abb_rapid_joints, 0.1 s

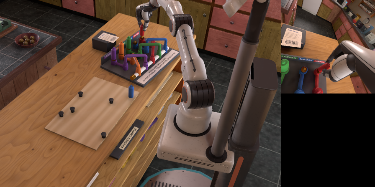R joints 66 61 41 4 52 -44, 471 -754 136, 0 0 -100, 71 -71 0, 10, tips 22 44 176, 23 86 178, 9 64 89, -14 61 79, -31 60 72. Torso joints 575. Base. Camera 84 1125 1234, 15 -74 -65, -97 -23 5
MoveAbsJ [65.8,60.6,41.2,4.0,51.6,-43.5], vmax, fine, tool0;
g_MoveTo 10.2;
Set_thumb [21.7,43.6,176.4];
Set_index [22.6,86.2,178.2];
Set_middle [8.9,63.8,88.8];
Set_ring [-14.0,60.8,79.1];
Set_little [-31.2,59.7,71.8];
Set_torso [574.8];
Set_base [0.0,0.0,0.0];

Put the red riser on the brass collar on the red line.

MoveAbsJ [65.9,60.8,41.6,4.5,51.0,-43.8], vmax, fine, tool0;
g_MoveTo 0.0;
Set_thumb [24.2,63.3,170.5];
Set_index [25.3,69.0,172.3];
Set_middle [8.8,63.8,89.2];
Set_ring [-14.3,60.5,79.5];
Set_little [-30.6,59.7,71.8];
